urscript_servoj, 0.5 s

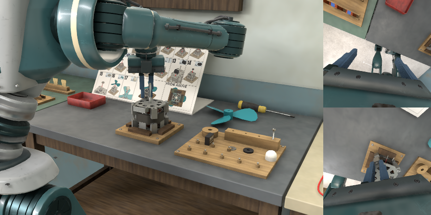R joints 78 43 -84 111 -99 92 -137, 419 -160 107, 1 -1 -100, 41 -91 1, 13. L joints 106 58 -86 132 -72 97 -105, 320 200 245, 0 0 -100, 0 -100 0, 110. Torso joints 384. Base. Camera -601 -594 435, 89 33 -32, 35 -93 1
servoj([1.3677, 0.7569, -1.4678, 1.9428, -1.7312, 1.5982, -2.3909]) # right
rq_move(224) # right
servoj([1.8472, 1.0145, -1.5069, 2.2960, -1.2616, 1.6945, -1.8361]) # left
rq_move(0) # left
set_torso([0.384])
set_base([0.000, 0.000, 0.0000])

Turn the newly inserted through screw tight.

servoj([1.3389, 0.7558, -1.4331, 1.9428, -1.7448, 1.6169, -1.8767]) # right
rq_move(254) # right
